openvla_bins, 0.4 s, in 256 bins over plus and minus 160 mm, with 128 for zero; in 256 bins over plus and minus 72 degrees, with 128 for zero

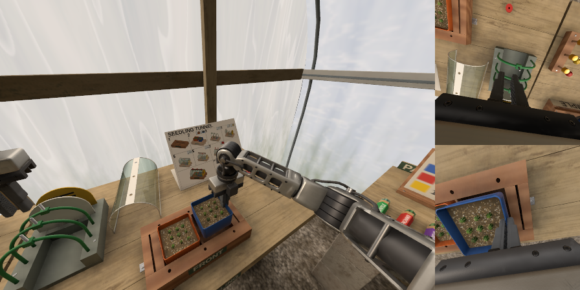R 25 210 528, -4 88 47, 87 -20 46, 3. L -425 132 307, 0 87 49, -87 25 -43, 14. Base. Head -10 29. Camera 557, 0 -87 -49

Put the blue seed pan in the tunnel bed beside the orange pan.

128 143 136 128 128 128 0 128 128 128 128 128 128 32 128 128 128 128 128
